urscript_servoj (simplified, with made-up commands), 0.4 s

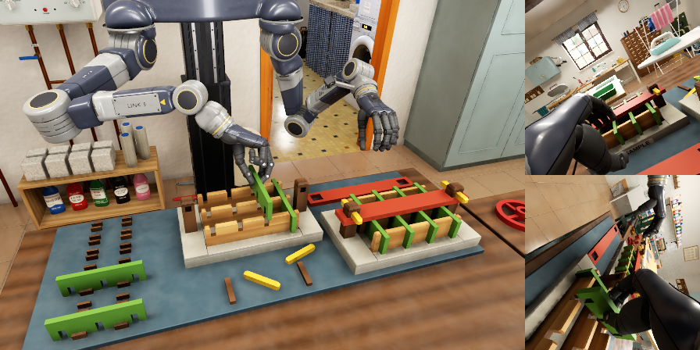R joints 33 76 -87 107 67 -51 -26, 459 32 135, 46 6 -89, -5 100 4, 5, tips 14 37 125, 24 57 126, 6 57 126, -10 43 56, -22 42 51. L joints 96 21 -52 123 57 -77 -17, 432 346 164, 45 -17 -88, -89 0 -45, 55, tips 15 -12 124, 21 -82 125, 4 -82 125, -12 -82 122, -28 -84 109. Torso joints 577. Base. Camera 1119 -144 596, -80 23 -55, 28 96 1
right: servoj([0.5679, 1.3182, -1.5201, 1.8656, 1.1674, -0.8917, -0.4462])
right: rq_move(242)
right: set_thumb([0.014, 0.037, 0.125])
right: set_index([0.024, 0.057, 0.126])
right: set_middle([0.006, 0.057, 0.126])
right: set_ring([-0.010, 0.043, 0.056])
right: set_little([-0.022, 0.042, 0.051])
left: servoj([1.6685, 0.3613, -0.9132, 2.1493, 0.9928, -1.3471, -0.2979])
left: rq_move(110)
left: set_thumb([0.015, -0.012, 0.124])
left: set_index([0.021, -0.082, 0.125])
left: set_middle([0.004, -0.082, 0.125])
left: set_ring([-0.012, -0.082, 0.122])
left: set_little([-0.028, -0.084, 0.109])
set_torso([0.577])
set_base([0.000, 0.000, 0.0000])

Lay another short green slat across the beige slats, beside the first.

right: servoj([0.5874, 1.2577, -1.5697, 1.8595, 1.1003, -0.8503, -0.4504])
right: rq_move(255)
right: set_thumb([0.016, 0.055, 0.118])
right: set_index([0.022, 0.048, 0.123])
right: set_middle([0.006, 0.047, 0.121])
right: set_ring([-0.011, 0.042, 0.056])
right: set_little([-0.021, 0.041, 0.052])
left: servoj([1.6684, 0.3610, -0.9136, 2.1497, 0.9918, -1.3470, -0.2979])
left: rq_move(109)
left: set_ring([-0.012, -0.083, 0.122])
left: set_little([-0.027, -0.085, 0.109])
set_base([0.000, 0.000, 0.0002])
